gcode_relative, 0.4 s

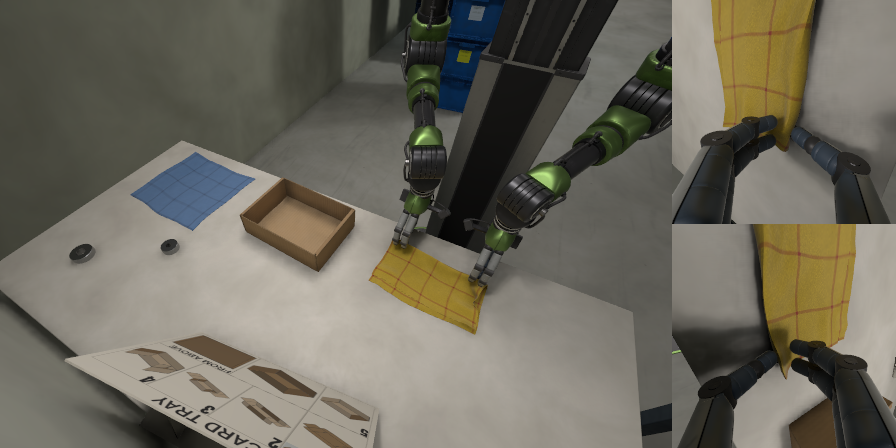R 370 -92 30, 49 0 -87, 87 1 49, 14, tips 0 -16 145, 12 15 146, -12 15 146. L 370 113 30, 49 0 -87, -87 -1 -49, 15, tips 0 17 145, 12 -16 147, -12 -16 146. Base. Camera 892 56 693, -54 -38 -76, -56 83 -2

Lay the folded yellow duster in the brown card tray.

T1 G91 G1 X-18.4 Y-0.2 Z4.7 A-0.2 B1.3 C0.0 S27.1
T1 M100 (thumb) 0.0 -4.7 0.1
T1 M100 (index) 0.0 4.3 0.1
T1 M100 (middle) 0.0 4.2 0.1
T2 G91 G1 X-18.4 Y0.1 Z4.5 A-0.4 B1.1 C0.0 S28.1
T2 M100 (thumb) 0.0 4.6 -0.2
T2 M100 (index) 0.0 -5.2 -0.3
T2 M100 (middle) 0.0 -4.2 -0.2
